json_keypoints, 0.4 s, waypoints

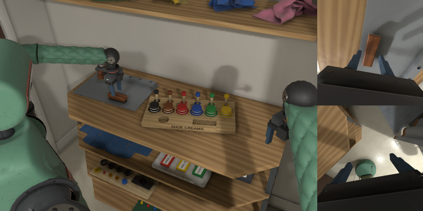R 752 -288 1080, 0 0 -100, 0 -100 0, 110. L 592 623 871, -1 0 -100, 87 49 -1, 50. Camera 102 -636 1773, 41 68 -61, 84 -54 -5
{"right": {"points": [752.0, -287.8, 1200.1, 751.8, -223.0, 1080.0, 751.8, -353.0, 1080.2]}, "left": {"points": [593.0, 623.6, 991.2, 622.8, 640.7, 871.0, 561.8, 606.0, 871.4]}}

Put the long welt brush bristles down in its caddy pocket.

{"right": {"points": [752.4, -287.4, 1199.7, 752.1, -222.6, 1079.6, 752.2, -352.6, 1079.8]}, "left": {"points": [594.1, 623.9, 960.9, 623.7, 642.0, 840.8, 563.6, 605.7, 841.0]}}
